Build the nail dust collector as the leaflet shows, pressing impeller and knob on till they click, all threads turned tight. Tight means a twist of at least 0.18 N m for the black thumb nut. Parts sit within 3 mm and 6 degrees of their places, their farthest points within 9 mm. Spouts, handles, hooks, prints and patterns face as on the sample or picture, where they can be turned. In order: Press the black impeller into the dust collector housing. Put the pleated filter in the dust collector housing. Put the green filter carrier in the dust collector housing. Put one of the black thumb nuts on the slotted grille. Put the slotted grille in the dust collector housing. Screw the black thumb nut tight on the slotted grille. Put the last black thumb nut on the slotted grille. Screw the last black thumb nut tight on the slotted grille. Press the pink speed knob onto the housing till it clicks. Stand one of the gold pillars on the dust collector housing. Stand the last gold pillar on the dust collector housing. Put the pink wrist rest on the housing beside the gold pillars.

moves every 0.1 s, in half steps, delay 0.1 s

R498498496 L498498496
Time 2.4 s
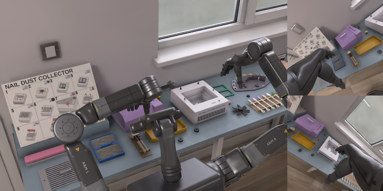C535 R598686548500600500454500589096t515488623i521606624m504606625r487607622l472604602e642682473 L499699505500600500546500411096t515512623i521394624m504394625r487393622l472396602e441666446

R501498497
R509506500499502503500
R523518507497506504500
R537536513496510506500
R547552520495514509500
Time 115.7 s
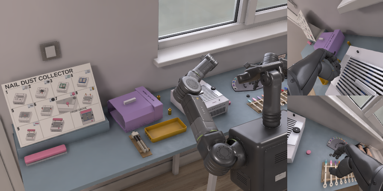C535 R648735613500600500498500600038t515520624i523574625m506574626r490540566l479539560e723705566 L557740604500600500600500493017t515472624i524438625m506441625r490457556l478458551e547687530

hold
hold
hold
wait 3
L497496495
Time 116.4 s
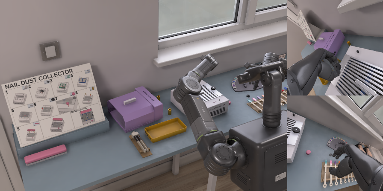C535 R648735613500600499498501600038t515520624i523574625m506574626r490540566l479539560e723705566 L557740604500600500600500493017t515472624i524438625m506441625r490457556l478458551e547688530

hold
hold
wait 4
L500508496
L501516493e493520503
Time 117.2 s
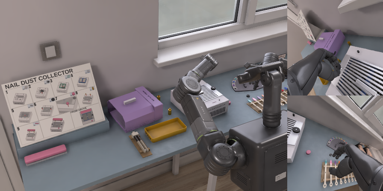C535 R648735613500600499498501600038t515520624i523574625m506574626r490540566l479539560e723705566 L556740603500600500600500493017t515472624i524438625m506441625r490457556l478458551e547687530

L499520494e492526506
L498516496e496522506
L499514498e497520504
L501512497e498522505
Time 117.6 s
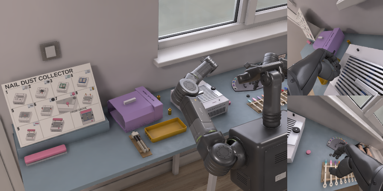C535 R648735613500600499498501600038t515520624i523574625m506574626r490540566l479539560e723705566 L556744603500600500600500493017t515472624i524438625m506441625r490457556l478458551e545691530

hold
Lt502481494i498510496m499512494
hold
hold
hold
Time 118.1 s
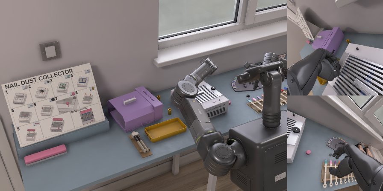C535 R648735613500600499498501600038t515520624i523574625m506574626r490540566l479539560e723705566 L556746603500600500600500493017t515472624i524438625m506441625r490457556l478458551e544693531

L501498497500544500500
L499498498499588498500e417502465
L498498496499616498500
L498498496502610499500
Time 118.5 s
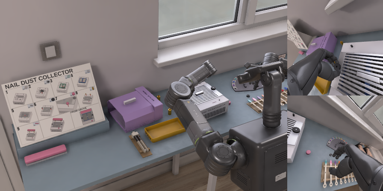C535 R648735613500600499498501600038t515520624i523574625m506574626r490540566l479539560e723705566 L556746603500600500591500458017t516472624i524438625m505441625r490457556l478458551e537692527

L501498497502574499500
L503498496500532500500t499481494
hold
hold
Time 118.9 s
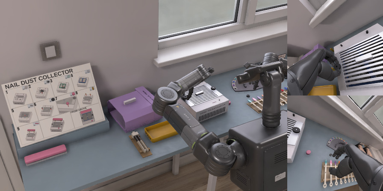C535 R648735613500600499498501600038t515520624i523574625m506574626r490540566l479539560e723705566 L556746603499600500565500424017t517471624i524437625m505442625r490457556l478458551e524694520

hold
Lt499490498i499505499m500506498
Lt501500500i500501500m500501500
Lt500501500i500499500m500499500
Lt500502500i500499500m500499500
Lt500502499i500498499m500499499
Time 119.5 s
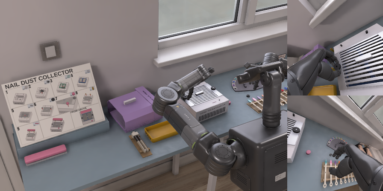C535 R648735613500600499498501600038t515520624i523574625m506574626r490540566l479539560e723705566 L556745603499600500565500424020t517473624i524435625m505439626r490457556l478458551e524694520

Lt500503500i500498500m500498500
Lt499508500i500491500m500488499r500501504l500502502
Lt499512500i500486500m500480499l501502503
Lt498510500i500488500m501481499r500502507l501502506
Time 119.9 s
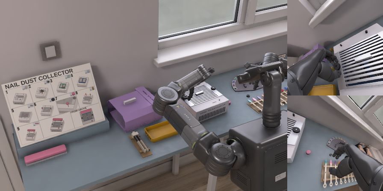C535 R648735613500600499498501600038t515520624i523574625m506574626r490540566l479539560e723705566 L557746603500600500565500424032t517478624i524430625m505432625r490458558l478459552e524694520

Li500494500m501491500
Lm501500500r500500503
Lm500502501r500500502l500500502
Lr500500502l500500502
hold
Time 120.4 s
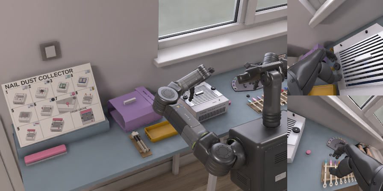C535 R648735613500600499498501600038t515520624i523574625m506574626r490540566l479539560e723705566 L557746603500600500566500425051t515486624i524421625m506420625r490459564l479461558e524694520

Lm500501500r500500502
Lr500501501
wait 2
L490496507509502505500
L481494516514502511500
L468496513513500509500
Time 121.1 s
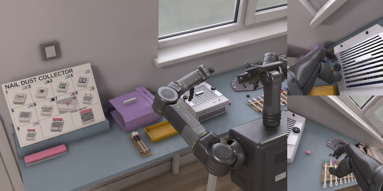C535 R648735613500600499498501600038t515520624i523574625m506574626r490540566l479539560e723705566 L556745604498600503565504424050t515486624i524421625m506421625r490460566l479461559e524694520

L462498505
L459498506e489498492
L463498515t499495500
L474498525t500493500
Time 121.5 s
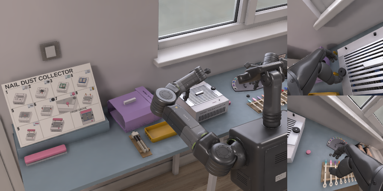C535 R648735613500600499498501600038t515520624i523574625m506574626r490540566l479539560e723705566 L549745606495600507565508425056t514492624i524421625m506421625r490460566l479461559e522694519

L490500531t502492500
L510498531t503492500
L524496526t504494501
L535498512t505497501
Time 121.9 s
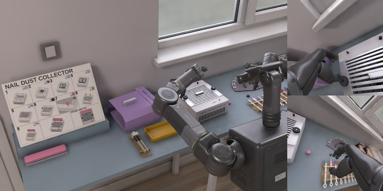C535 R648735613500600499498501600038t515520624i523574625m506574626r490540566l479539560e723705566 L547745612495600507565508425047t512483624i524421625m506421625r490460566l479461559e524695521

L537500498t505501501
L531500481t503503500
L523498469t502507500
L509498463t500509500
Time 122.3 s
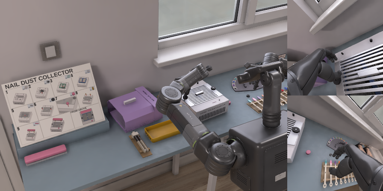C535 R648735613500600499498501600038t515520624i523574625m506574626r490540566l479539560e723705566 L554745612495600507565509425040t519476624i524421625m506421625r490460566l479461559e528695523

L493500461t496511501
L476500469t494510501
L463500478t490508500e479492484
L460498495t489503499e486496489
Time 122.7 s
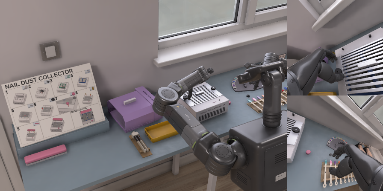C535 R649735613500600499498501600038t515520624i523574625m506574626r490540566l479539560e723705566 L553745606495600507565509425055t522491625i524421625m506421625r490460566l479461559e524695520

L462498509t491497499
L475498523t495494500
L490498531t498494500
L508496530t501494500
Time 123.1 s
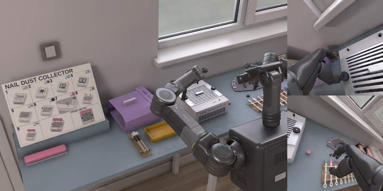C535 R648735613500600499498501600038t515520624i523574625m506574626r490540566l479539560e723705566 L547746609495600507565508425054t510490624i524421625m506421625r490460566l479461559e522695519

L520498524
L530498512t506496500
L538500500t507499501
L537500485t508503501
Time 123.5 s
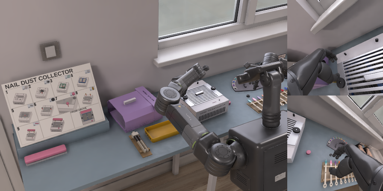C535 R648735613500600499498501600038t515520624i523574625m506574626r490540566l479539560e723705566 L550745613495600507565509425044t509480623i524421625m506421625r490460566l479461559e526695522

L530500470t508508502
L512502461t505512502
L494502459t500514501e479490484
R496496497502500499500 L476500467t497512500
